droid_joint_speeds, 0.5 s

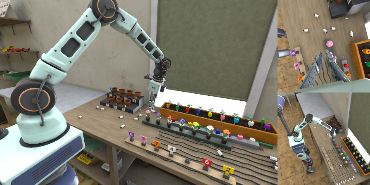R joints 25 38 -4 92 19 55 -131, 519 -188 155, 5 23 -97, 100 2 5, 16. Torso joints 441. Base. Camera -146 -483 516, 81 47 -35, 50 -87 -1

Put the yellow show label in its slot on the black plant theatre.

[0.34, 0.11, -0.07, -0.17, -0.10, 0.09, -0.32, 0.88, 0.000, 0.000, 0.000, 0.000]
